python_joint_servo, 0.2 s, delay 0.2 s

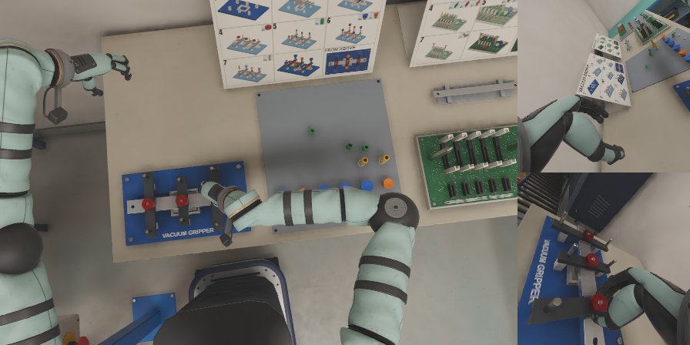R joints 70 46 -80 114 60 -62 68, 430 -29 58, -1 0 -100, 72 70 -1, 19, tips 8 23 103, 20 56 105, 5 55 104. L joints 91 31 -43 36 118 -95 -12, 662 122 296, 0 0 -100, -49 87 0, 50, tips 13 -8 105, 20 -71 106, 5 -71 106. Torso joints 298. Base. Camera 308 -125 1042, 17 -2 -99, -15 -99 0
right.servo_j([1.214, 0.805, -1.400, 1.992, 1.046, -1.074, 1.184])
right.gripper.move(0.019)
right.move_thumb(0.008, 0.023, 0.103)
right.move_index(0.020, 0.056, 0.105)
right.move_middle(0.005, 0.055, 0.104)
left.servo_j([1.591, 0.546, -0.747, 0.622, 2.064, -1.655, -0.205])
left.gripper.move(0.050)
left.move_thumb(0.013, -0.008, 0.105)
left.move_index(0.020, -0.071, 0.106)
left.move_middle(0.005, -0.071, 0.106)
torso.move(0.298)
base.move(0.000, 0.000, 0.000)

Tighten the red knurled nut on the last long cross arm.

right.servo_j([1.166, 0.669, -1.352, 2.025, 1.027, -1.641, 1.941])
right.gripper.move(0.002)
right.move_thumb(0.019, 0.052, 0.091)
right.move_index(0.018, 0.040, 0.100)
right.move_middle(0.004, 0.040, 0.098)
left.servo_j([1.592, 0.544, -0.747, 0.619, 2.063, -1.655, -0.207])
left.move_index(0.020, -0.071, 0.105)
